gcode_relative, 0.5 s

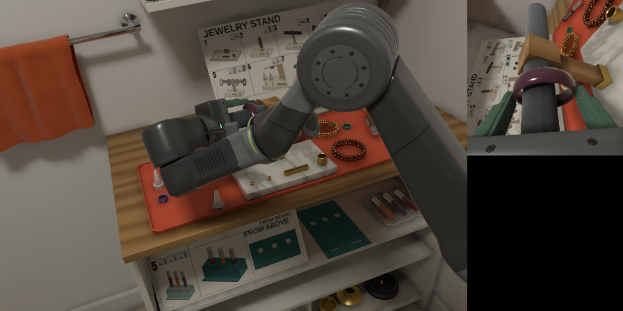R 427 449 145, 81 -51 -29, -45 -23 -86, 72. Base. Camera -316 321 569, 81 18 -56, 15 -98 -11

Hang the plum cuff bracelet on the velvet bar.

G91 G1 X-0.6 Y-1.5 Z-4.7 A0.0 B0.0 C0.0 S92.9
